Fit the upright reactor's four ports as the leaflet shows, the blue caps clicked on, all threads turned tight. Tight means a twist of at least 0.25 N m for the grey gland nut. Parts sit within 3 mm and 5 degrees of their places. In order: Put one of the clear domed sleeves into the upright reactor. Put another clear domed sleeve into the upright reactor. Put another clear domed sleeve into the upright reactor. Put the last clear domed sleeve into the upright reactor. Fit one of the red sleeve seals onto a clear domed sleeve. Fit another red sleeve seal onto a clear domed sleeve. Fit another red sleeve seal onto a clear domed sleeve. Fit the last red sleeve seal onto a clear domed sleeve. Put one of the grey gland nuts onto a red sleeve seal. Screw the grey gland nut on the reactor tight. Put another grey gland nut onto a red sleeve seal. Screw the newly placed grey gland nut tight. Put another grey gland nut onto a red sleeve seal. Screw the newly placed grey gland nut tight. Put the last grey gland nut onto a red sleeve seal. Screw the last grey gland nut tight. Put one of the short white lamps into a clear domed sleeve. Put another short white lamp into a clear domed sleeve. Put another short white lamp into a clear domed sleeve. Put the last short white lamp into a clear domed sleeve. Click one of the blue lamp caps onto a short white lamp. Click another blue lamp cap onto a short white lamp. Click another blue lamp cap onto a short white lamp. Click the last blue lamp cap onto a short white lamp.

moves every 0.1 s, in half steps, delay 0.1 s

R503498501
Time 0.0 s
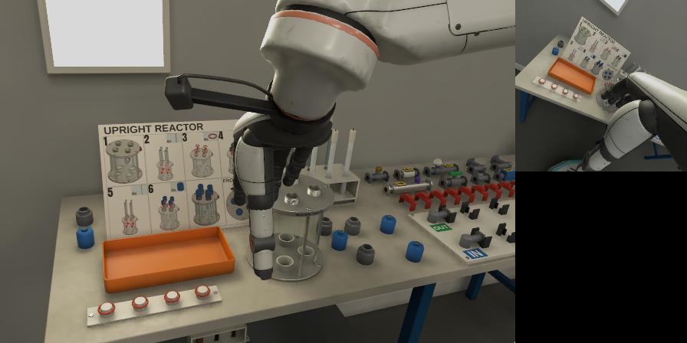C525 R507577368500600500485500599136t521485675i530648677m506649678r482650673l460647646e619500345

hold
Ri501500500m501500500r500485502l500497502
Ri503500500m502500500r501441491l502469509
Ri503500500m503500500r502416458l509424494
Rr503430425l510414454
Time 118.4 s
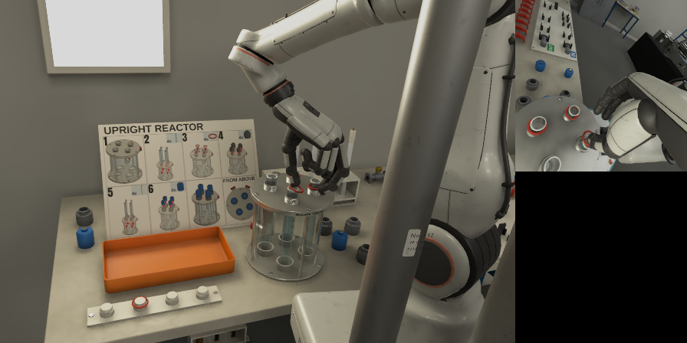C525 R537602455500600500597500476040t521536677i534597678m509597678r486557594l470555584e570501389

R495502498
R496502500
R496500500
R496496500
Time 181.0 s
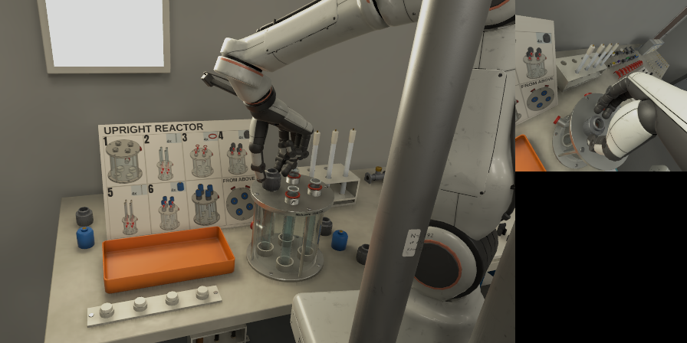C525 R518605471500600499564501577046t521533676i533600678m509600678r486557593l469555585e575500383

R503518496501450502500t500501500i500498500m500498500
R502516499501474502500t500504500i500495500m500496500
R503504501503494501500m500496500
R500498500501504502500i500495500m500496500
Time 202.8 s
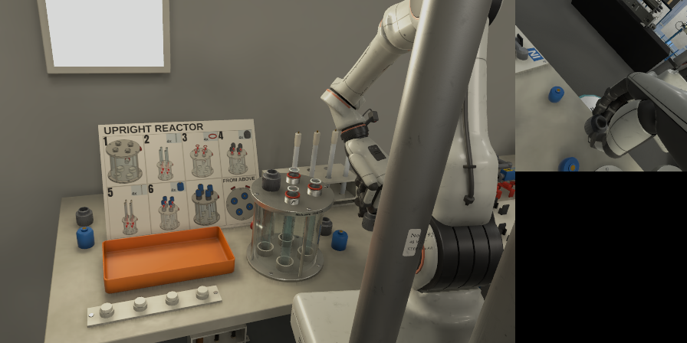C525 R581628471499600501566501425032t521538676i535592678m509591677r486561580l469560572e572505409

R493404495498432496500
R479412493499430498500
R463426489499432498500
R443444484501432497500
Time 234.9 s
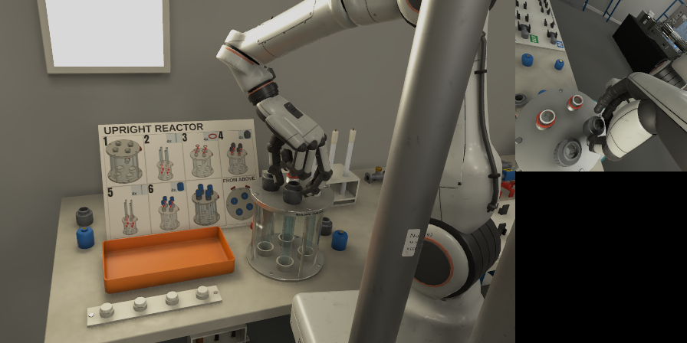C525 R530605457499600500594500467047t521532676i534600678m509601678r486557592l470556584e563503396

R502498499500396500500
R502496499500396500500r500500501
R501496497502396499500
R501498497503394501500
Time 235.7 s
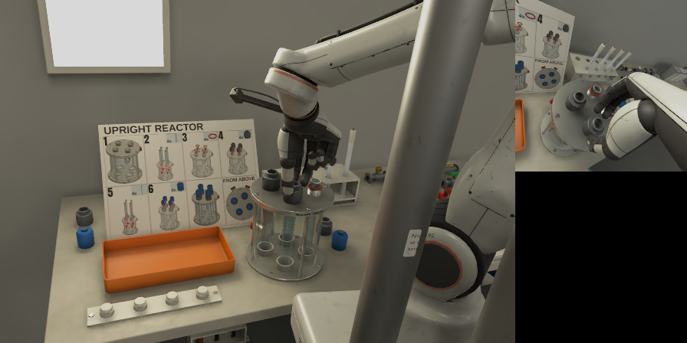C525 R530605457501600499535500594047t521532676i534600678m509601678r486557594l470556584e596503366

R502516499501478502500t500504500i500496500m500496500
Rt500504500m500496500
R501498502501502502500t500504500i500496500m500496500
R501498502501506502500t500503500i500496500m500496500
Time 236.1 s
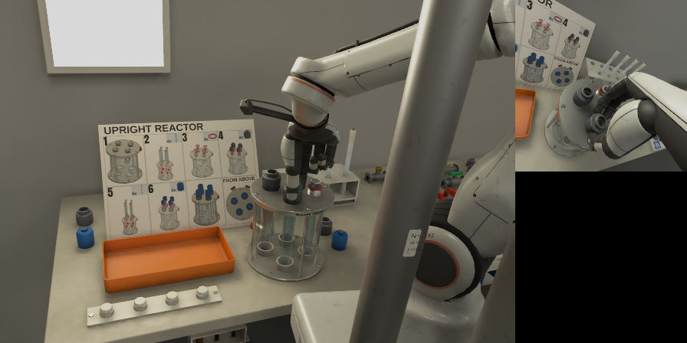C525 R530608457500600499521501598039t522537676i534596678m509596678r486557594l470556584e600505360

R500500500501510502500t500503500i500496500m500496500
R500500500500520500500t500505499i500498500m500498499
R502500499499550498500t502520495i499492498m500491497r500500497l500500498
R500500500500578500500t504533489i498485495m499485494r500500496l501500496
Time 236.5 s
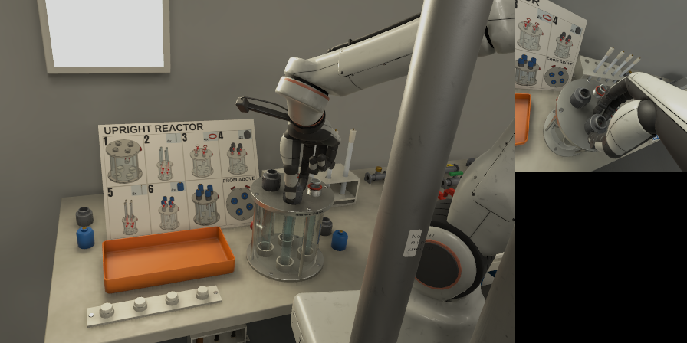C525 R530608457500600500541500591034t521539676i534594678m509594677r486557593l470556584e596503366

R499500503500590500500t504537487i497482494m499483493r500500496l501501496
R499500503499594498500t505538487i497481494m499482493r500500496l501501496
R501500502497596499500r500500496l501501497
R502500504497594499500t507537487r500501496l501501497
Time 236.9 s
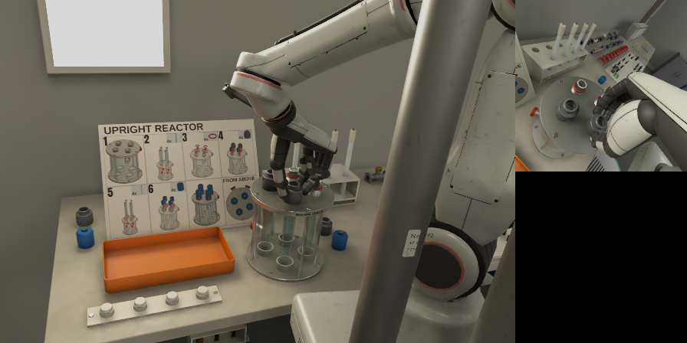C525 R529608457499600501591500542031t519540676i534593677m509593677r486557588l470557579e577500381

R502500504497592499500r500501496l500501497
R503500501497594499500
R504500503498594501500t508537486r499501496l500501497
R504502503498594501500
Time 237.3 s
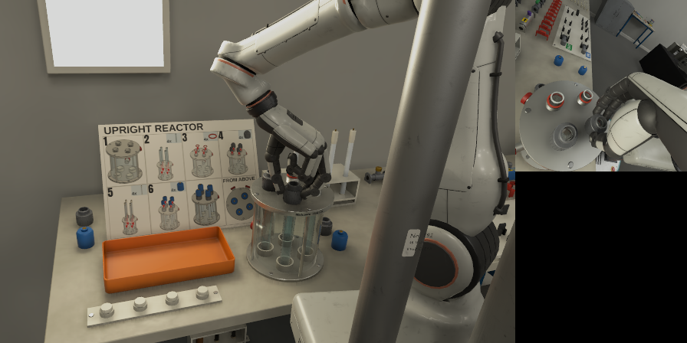C525 R529608457500600500596500473031t519540676i534593677m509593677r486558583l470558575e563503394

R504500503498594501500r500501497l500501497
R504500503498590501500r500502498
R505500502498578501500t509537487
R504500500501564502500
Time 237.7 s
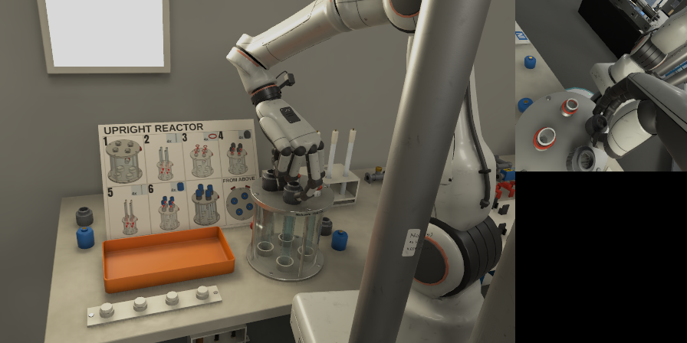C525 R529608458501600500564500423031t515541675i535592677m509594677r486559580l469559572e561505402

R502500499501558502500t515537487m499480492r499502499
R502500499499552503500
R499500498499534503500t520537487
R499500498
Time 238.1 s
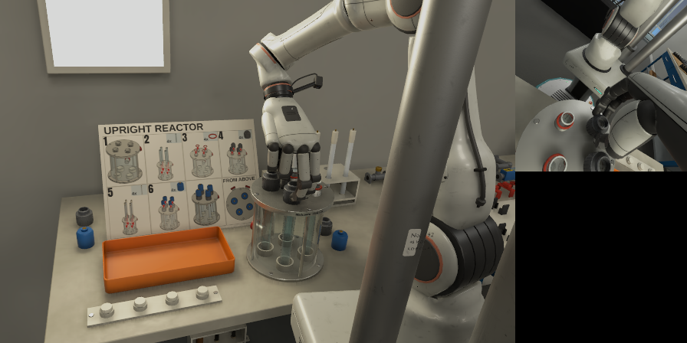C525 R530608458501600499529499404030t511542675i536591677m509595678r485561580l469559572e563505406

Rt523537487
hold
Rt518528492i496487496m499483494
Rt506510498i498496499m500494498
R499500498501502502500t499500500i500501500m500501500
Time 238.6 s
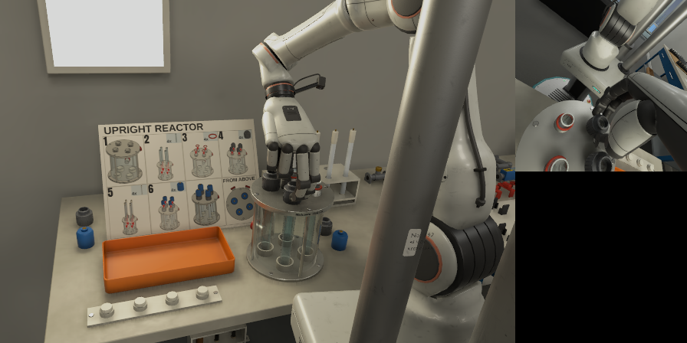C525 R530608458500600499529499404031t511541675i536591677m510595678r485561580l469559572e563505406

Rt500499500i500501500
R499500498501500502500t500499500i500501500m500502500
Rt500498500i500501500m500502500
Rt502493500i500505500m500505500r500499502l500499502
Rt506493501i498507500r500500505
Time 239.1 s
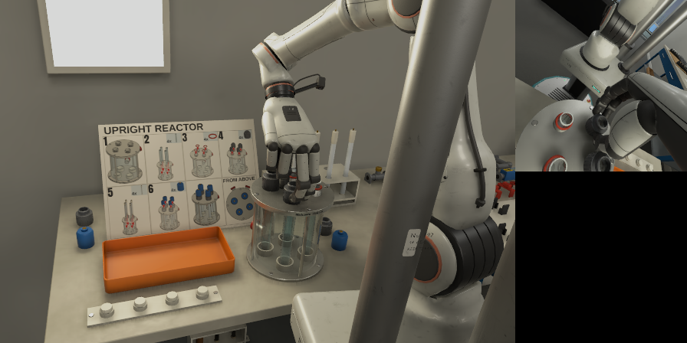C525 R529608458500600500530500404036t510539675i536594678m510598678r485561580l469559572e563505406

Rt508495501m499501500r500497508l501497507
Rt507499501i498502500r500499504l501498505
Rt505500501r501496506l502497505
Rr500497505l501498504
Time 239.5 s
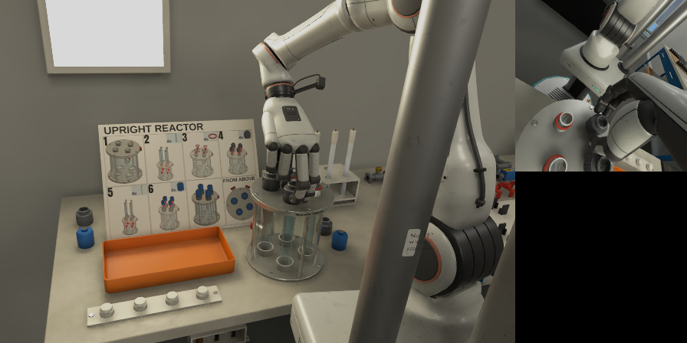C525 R529608458499600500529500404047t518532676i534601678m509601678r486559587l469556578e563505406

R504498498r500499506
Rr500500503l500500502
Rr500501502l500501502
hold
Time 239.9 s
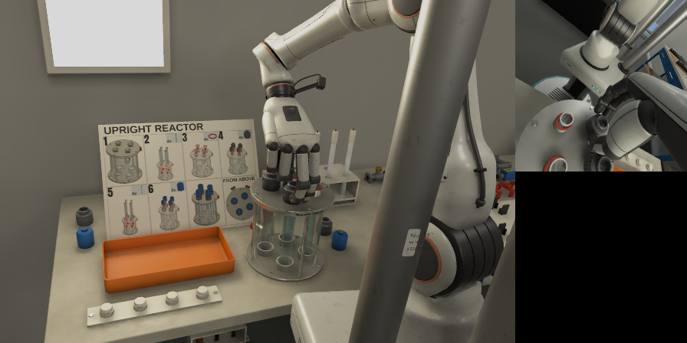C525 R530608458499600500529500404047t521532677i534600678m509600678r486557593l470554583e563505405

Rl501501502
R502490499502492499500t500496500i500504501m500504500
R503478501502478499500
R508466507500462500500i500503500
R516460519499446498500
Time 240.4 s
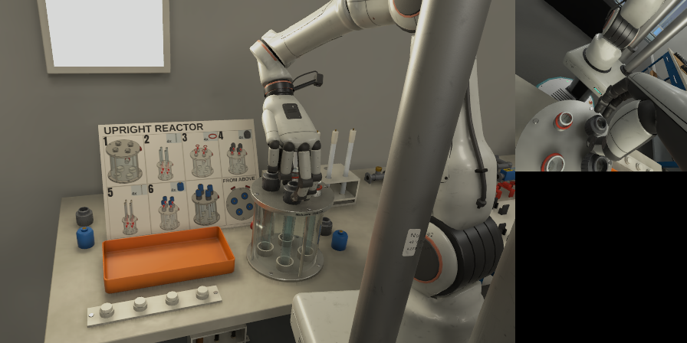C525 R530606458500600500537501407052t521530677i534603678m509603678r486557594l470555585e563505404

R526462534499434498500
R535470547499430498500
R541476556501430497500
R542480557501430497500
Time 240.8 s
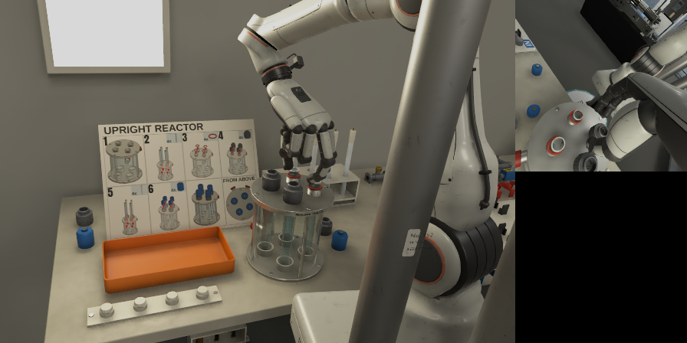C525 R536597466499600499579500439054t521529677i534604678m509604678r486557594l470555585e564504401

R543480559502428499500
R545478558502428499500
R545478558504430498500
R545478560504430498500
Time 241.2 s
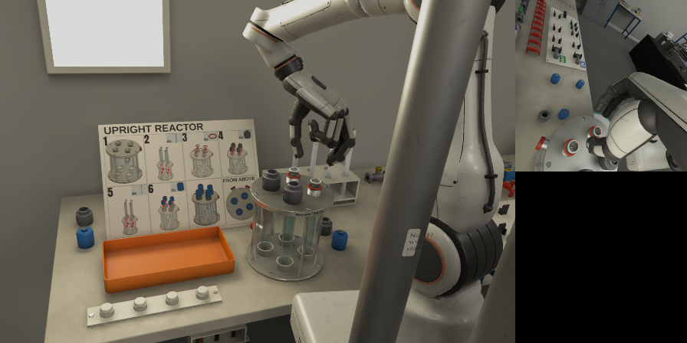C525 R545593479499600498599501489054t521529677i534604678m509604678r486557594l470555585e568502395

R545478558504430498500
R545478558504428498500
R540486554504428500500
R537496548504430500500
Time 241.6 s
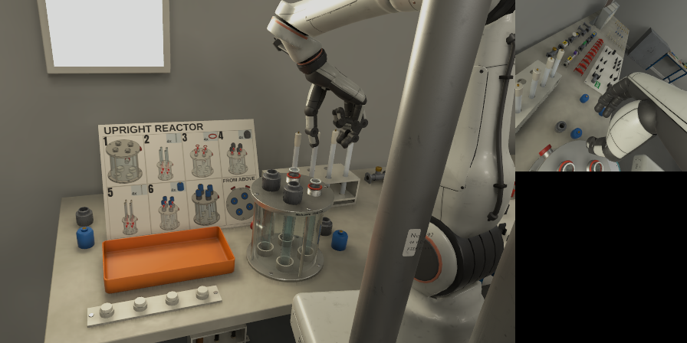C525 R553589491500600498593501536054t521529677i534604678m509604678r486557594l470555585e574501388

R530510539504430500500
R523524529504430500500
R516540519504430500500
R509556509504430503500
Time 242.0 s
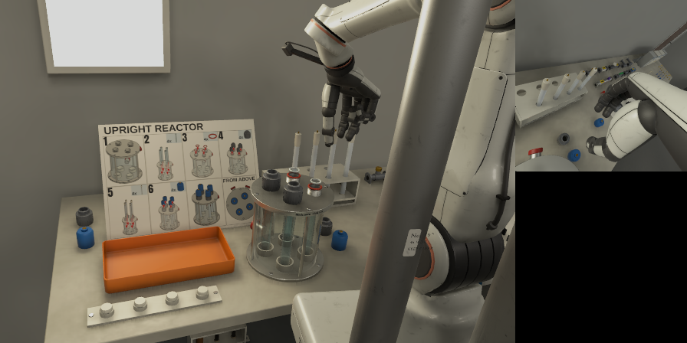C525 R559592500500600498561502579054t521529677i534604678m509604678r486557594l470555585e578500379

R505560502504436503500
R504550500505450502500
R504542498505458502500
R504540498504462503500
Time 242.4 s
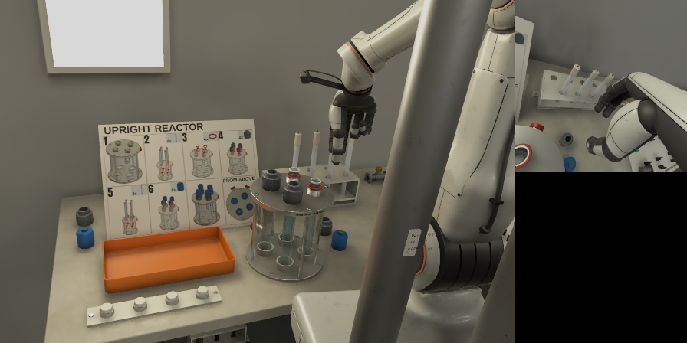C525 R560605502501600499513501599054t521529677i534604678m509604678r486557594l470555585e579500376

R504536500501466502500
R504532500501470502500
R503530501501474502500
R502530499503474501500
